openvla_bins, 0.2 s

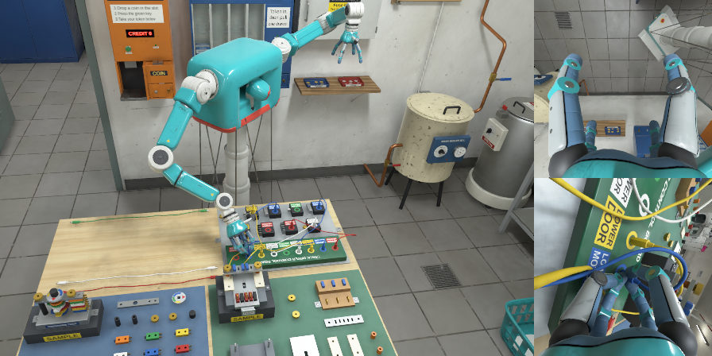R -78 286 1642, 43 90 -2, -22 8 -97, 1, tips 0 -1 120, 13 0 121, 0 13 121, -6 0 122. L 379 -576 2007, -4 80 60, -59 47 -66, 126, tips 0 73 123, 73 0 123, 0 -73 123, -73 0 123. Base. Camera 1267, 4 -80 -60

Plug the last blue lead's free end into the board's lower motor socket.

128 130 130 128 128 128 0 128 128 128 128 128 128 128 128 128 128 128 128 128 128 128 128 128 128 255 128 128 128 128 128 128 128 128 128 128 128 128 128 128 128
